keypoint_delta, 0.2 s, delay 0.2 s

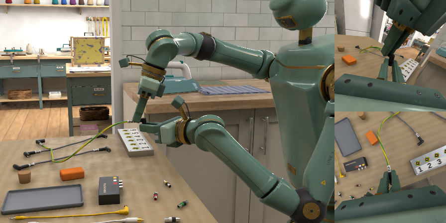R -83 241 1035, -33 94 -1, -7 -1 100, 9. L -58 268 1033, -80 8 60, 60 -6 80, 12. Camera 1192, 0 21 98, 100 -1 0

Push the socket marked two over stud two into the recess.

R500501500500500508501500491 L507498495507500509493501490
